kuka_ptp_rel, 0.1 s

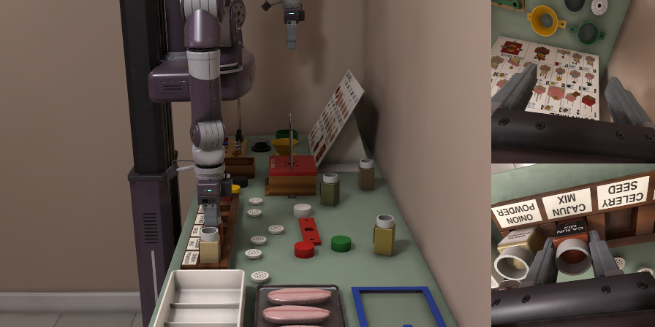R joints 92 21 89 71 -26 0 -65, 55 -412 78, 0 1 -100, 1 100 1, 43. L joints 54 23 1 116 0 40 -54, 270 478 378, 0 0 -100, 0 100 0, 94. Torso joints 888. Base. Camera 188 -1715 649, -4 95 -31, 100 3 -3

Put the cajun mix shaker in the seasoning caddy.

R: PTP_REL {A1 0.05, A2 -0.02, A3 0.43, A4 -0.47, A5 0.00, A6 0.05, A7 -0.05}
R: GRIP(33.2)
